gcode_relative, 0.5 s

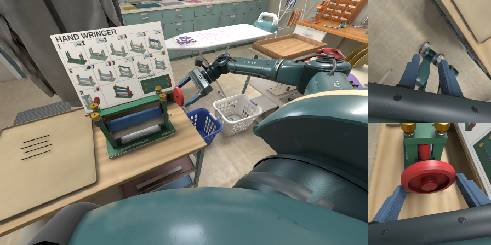R 511 -328 159, 27 78 -57, 96 -15 25, 85. L 334 299 287, 0 2 -100, 46 -89 -1, 32. Base. Head -35 48. Camera 94 -46 546, 55 -39 -74, -58 -82 0

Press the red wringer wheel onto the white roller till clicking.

T1 G91 G1 X2.1 Y15.4 Z-83.9 A0.7 B-0.2 C-0.4 S75.4
